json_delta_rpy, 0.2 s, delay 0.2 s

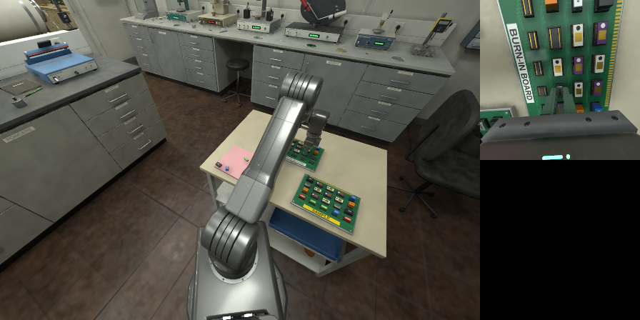R 550 -440 40, 0 1 -100, 79 -61 0, 12. Base. Camera -90 -10 737, 66 -6 -75, -9 -100 0

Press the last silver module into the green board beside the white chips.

{"arm": {"position": {"x": -0.4, "y": 0.7, "z": -8.8}, "grip": 0.00}}
